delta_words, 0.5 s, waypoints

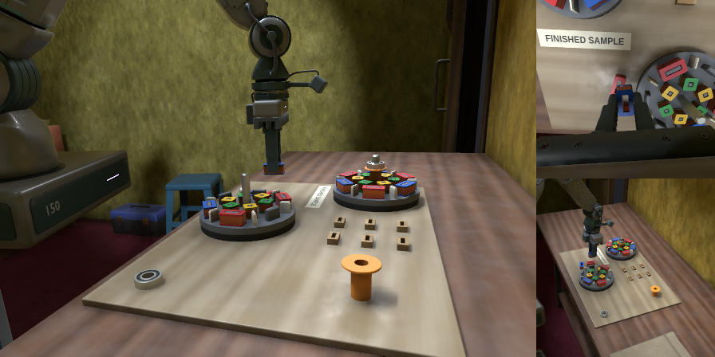R 4 152 706, 0 100 0, -18 0 -98, 20. Camera 1042, -1 25 97, 100 5 0

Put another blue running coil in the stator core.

R left 29 down 15 near 30 cw 8 close 20
